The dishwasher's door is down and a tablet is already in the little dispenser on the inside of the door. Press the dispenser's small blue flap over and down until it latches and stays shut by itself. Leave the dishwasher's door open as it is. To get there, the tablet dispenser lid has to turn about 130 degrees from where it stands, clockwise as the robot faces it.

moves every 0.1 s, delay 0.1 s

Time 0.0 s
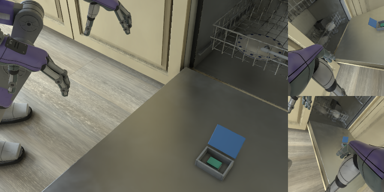C543 R441611378500600500599500514096t515488623i521606624m504606625r487607622e355535342 L474614444500600500401500486096t515512623i521394624m504394625r487393622e388581483

hold
R509502500499498500500
R522505499497496499500
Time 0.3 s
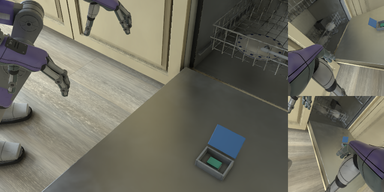C543 R442612378500600499599500515096t515488623i521606624m504606625r487607622e357536341 L474614444500600500401500486096t515512623i521394624m504394625r487393622e388581483

R536508498495494498500
R546510498493492498500
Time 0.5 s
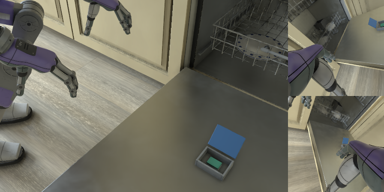C543 R450613378502600496598499519096t515488623i521606624m504606625r487607622e364542339 L474614444500600500401500486096t515512623i521394624m504394625r487393622e388581483

R550511499493492498500
R550511498493492498500
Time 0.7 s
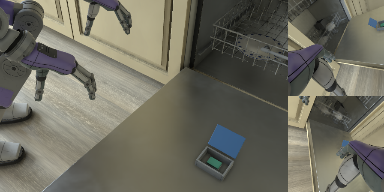C543 R461616377503599490597499525096t515488623i521606624m504606625r487607622e375550336 L474614444500600500401500486096t515512623i521394624m504394625r487393622e388581483

R550511498493491498500
R550512498493491498500
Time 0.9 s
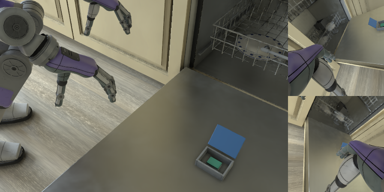C543 R472618376505599485595500532096t515488623i521606624m504606625r487607622e386555334 L474614444500600500401500486096t515512623i521394624m504394625r487393622e388581483

R551512498493491497500
R551511498493491497500
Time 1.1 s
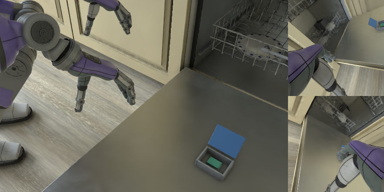C543 R483621376508598480592500538096t515488623i521606624m504606625r487607622e397558334 L474614444500600500401500486096t515512623i521394624m504394625r487393622e388581483

R551511498493491497500
R551512498493491497500
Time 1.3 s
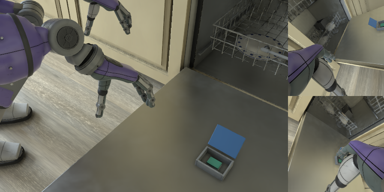C543 R495624375511596475590501544096t515488623i521606624m504606625r487607622e407561335 L474614444500600500401500486096t515512623i521394624m504394625r487393622e388581483

R549512499494492498500
R550512499494492498500
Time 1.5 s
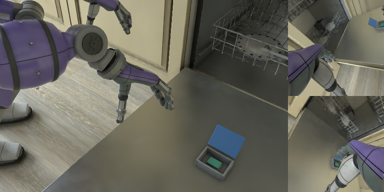C543 R506627374514594470587502550096t515488623i521606624m504606625r487607622e417563338 L474614444500600500401500486096t515512623i521394624m504394625r487393622e388581483

R550513498493491497500
R550513498493491497500
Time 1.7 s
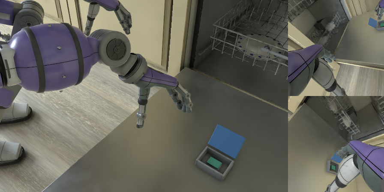C543 R517629373518592466583504555096t515488623i521606624m504606625r487607622e426564341 L474614444500600500401500486096t515512623i521394624m504394625r487393622e388581483

R549513499493491497500
R550513499493491497500
